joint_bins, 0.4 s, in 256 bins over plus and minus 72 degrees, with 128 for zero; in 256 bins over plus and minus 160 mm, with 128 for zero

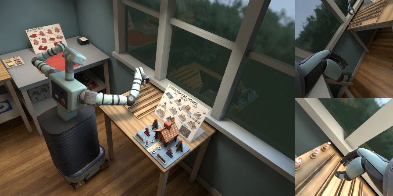R joints 70 50 -27 81 78 -102 64, 671 -278 124, 0 0 -100, 100 -7 0, 27, tips 12 20 105, 18 59 105, 4 59 105. L joints -15 86 63 135 136 -97 44, 337 330 220, 0 0 -100, -88 48 0, 22, tips 12 -22 105, 18 -57 105, 4 -57 105. Torso joints 182. Base. Camera -579 -1328 1297, 60 49 -64, 66 -75 5

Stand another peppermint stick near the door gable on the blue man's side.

149 104 119 86 110 143 120 85 128 128 128 128 128 128 128 128 128 128 128 128 128 128 128 128 68 128 128 128 128 128 128 128 128 128 128 128 128 128
